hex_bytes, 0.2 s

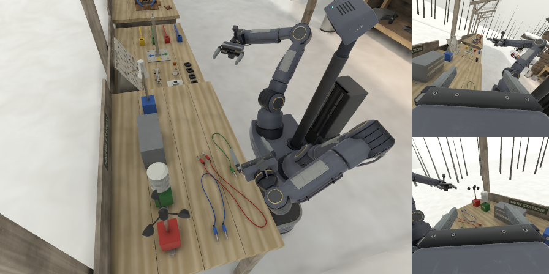R 116 608 1034, -42 7 -91, -91 3 42, 110. L 171 644 510, -27 7 96, 93 -25 28, 110. Base. Camera 1010, 2 76 65, 100 -3 0

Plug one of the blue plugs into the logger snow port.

7A57A78F68367C27EF5D18008008008008008000008047FE800
